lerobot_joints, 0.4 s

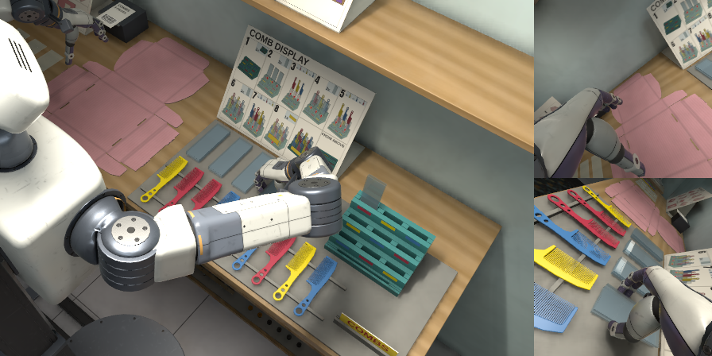R joints 79 31 -124 66 -31 39 87, 564 -155 32, 0 0 -100, 0 100 0, 47, tips 15 15 124, 24 77 125, 7 76 125, -10 41 63, -21 39 57. L joints 84 91 -85 124 67 -59 40, 468 391 294, 0 0 -100, -100 0 0, 96, tips 15 12 123, 21 -106 124, 4 -106 125, -13 -107 122, -28 -104 102. Torso joints 796. Camera -146 -618 1272, 48 33 -81, 61 -79 4
{"right_j1.pos": 79.1, "right_j2.pos": 30.8, "right_j3.pos": -123.6, "right_j4.pos": 65.7, "right_j5.pos": -30.6, "right_j6.pos": 39.3, "right_j7.pos": 86.9, "right_grip.pos": 49, "right_thumb_x.pos": 15.3, "right_thumb_y.pos": 14.7, "right_thumb_z.pos": 124.4, "right_index_x.pos": 24.0, "right_index_y.pos": 76.5, "right_index_z.pos": 125.3, "right_middle_x.pos": 6.7, "right_middle_y.pos": 76.4, "right_middle_z.pos": 125.4, "right_ring_x.pos": -9.7, "right_ring_y.pos": 40.5, "right_ring_z.pos": 63.0, "right_little_x.pos": -20.8, "right_little_y.pos": 39.0, "right_little_z.pos": 56.7, "left_j1.pos": 83.7, "left_j2.pos": 90.9, "left_j3.pos": -85.0, "left_j4.pos": 124.1, "left_j5.pos": 66.6, "left_j6.pos": -58.8, "left_j7.pos": 40.0, "left_grip.pos": 100, "left_thumb_x.pos": 15.1, "left_thumb_y.pos": 12.0, "left_thumb_z.pos": 123.1, "left_index_x.pos": 21.1, "left_index_y.pos": -105.6, "left_index_z.pos": 124.2, "left_middle_x.pos": 4.0, "left_middle_y.pos": -106.2, "left_middle_z.pos": 125.3, "left_ring_x.pos": -12.6, "left_ring_y.pos": -106.9, "left_ring_z.pos": 121.5, "left_little_x.pos": -28.1, "left_little_y.pos": -104.4, "left_little_z.pos": 102.2, "t1.pos": 795.5}

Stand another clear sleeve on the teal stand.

{"right_j1.pos": 79.0, "right_j2.pos": 39.2, "right_j3.pos": -119.6, "right_j4.pos": 74.7, "right_j5.pos": -25.9, "right_j6.pos": 33.1, "right_j7.pos": 89.7, "right_grip.pos": 33, "right_thumb_x.pos": 15.4, "right_thumb_y.pos": 28.7, "right_thumb_z.pos": 122.5, "right_index_x.pos": 23.0, "right_index_y.pos": 68.8, "right_index_z.pos": 124.5, "right_middle_x.pos": 5.7, "right_middle_y.pos": 67.6, "right_middle_z.pos": 123.6, "right_ring_x.pos": -9.6, "right_ring_y.pos": 40.6, "right_ring_z.pos": 58.0, "right_little_x.pos": -20.7, "right_little_y.pos": 39.8, "right_little_z.pos": 52.9, "left_j1.pos": 83.7, "left_j2.pos": 90.9, "left_j3.pos": -85.0, "left_j4.pos": 124.3, "left_j5.pos": 66.5, "left_j6.pos": -58.9, "left_j7.pos": 40.1, "left_grip.pos": 100, "left_thumb_x.pos": 15.0, "left_thumb_y.pos": 12.0, "left_thumb_z.pos": 123.1, "left_index_x.pos": 21.1, "left_index_y.pos": -105.6, "left_index_z.pos": 124.2, "left_middle_x.pos": 4.0, "left_middle_y.pos": -106.2, "left_middle_z.pos": 125.3, "left_ring_x.pos": -12.6, "left_ring_y.pos": -106.9, "left_ring_z.pos": 121.5, "left_little_x.pos": -28.1, "left_little_y.pos": -104.4, "left_little_z.pos": 102.2, "t1.pos": 795.5}
